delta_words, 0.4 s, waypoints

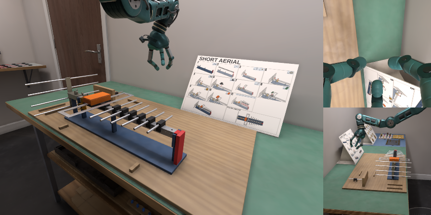R 10 100 780, 21 92 34, 86 -34 37, 38, tips 0 -27 152, 24 14 153, -24 14 152. Base. Camera 315, 2 38 93, 100 -5 0

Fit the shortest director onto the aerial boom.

R left 109 up 24 away 13 tipnear 13 cw 21 tipleft 15t500500500i500500499m500500500 B500500500
